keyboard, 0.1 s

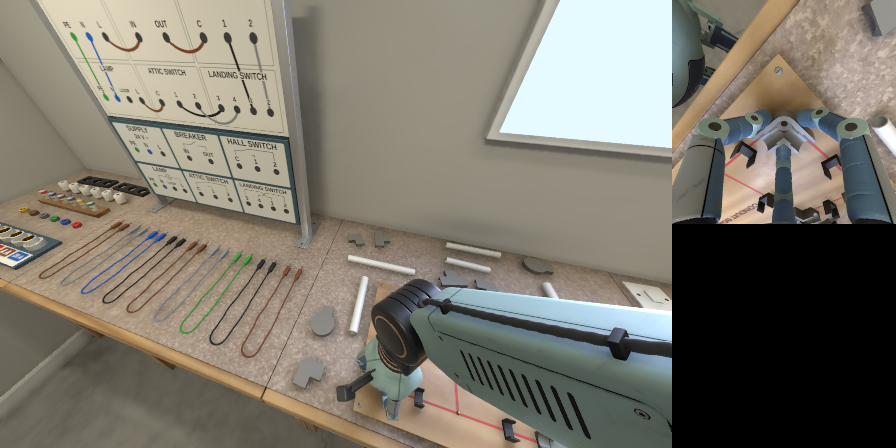R 92 512 130, 1 100 0, 2 0 100, 32, tips 0 -23 146, 20 12 146, -22 12 146. Base. Camera 543, 0 65 76, 100 0 0

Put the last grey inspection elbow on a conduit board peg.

> f2 x15
